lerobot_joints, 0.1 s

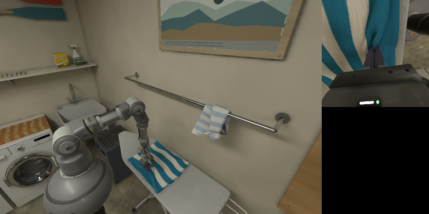R joints 56 72 1 108 22 -2 -122, 262 -326 899, 2 -2 -100, -71 70 -3, 6. Torso joints 399. Camera -493 -482 1831, 89 5 -46, 3 -100 -3
{"j1.pos": 56.0, "j2.pos": 72.5, "j3.pos": 1.4, "j4.pos": 108.1, "j5.pos": 21.6, "j6.pos": -2.4, "j7.pos": -122.4, "grip.pos": 6, "t1.pos": 398.6}

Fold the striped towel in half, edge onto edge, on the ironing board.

{"j1.pos": 56.1, "j2.pos": 71.9, "j3.pos": 1.5, "j4.pos": 108.8, "j5.pos": 21.5, "j6.pos": -2.7, "j7.pos": -122.4, "grip.pos": 7, "t1.pos": 398.6}
